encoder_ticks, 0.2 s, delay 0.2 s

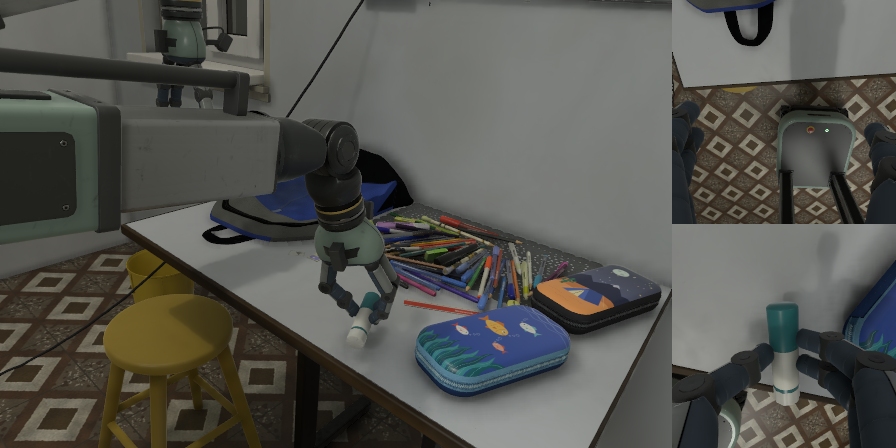R joints -7 83 135 -6 -67 69, 670 -121 59, 30 -7 -95, 45 -87 20, 16, tips 0 -16 145, 12 17 146, -12 17 146. L joints 6 105 143 0 -105 84, 591 229 263, 0 0 -100, 0 -100 0, 126, tips 0 75 145, 12 -74 147, -12 -74 147. Torso joints 548. Camera 246 -513 430, 62 68 -39, 75 -66 6
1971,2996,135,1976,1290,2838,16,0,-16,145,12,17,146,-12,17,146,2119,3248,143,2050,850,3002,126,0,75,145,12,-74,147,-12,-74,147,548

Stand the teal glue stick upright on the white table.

2016,2982,90,2186,1454,2671,1,0,0,138,12,4,142,-12,4,142,2119,3248,143,2050,850,3002,126,0,75,145,12,-74,147,-12,-74,147,548
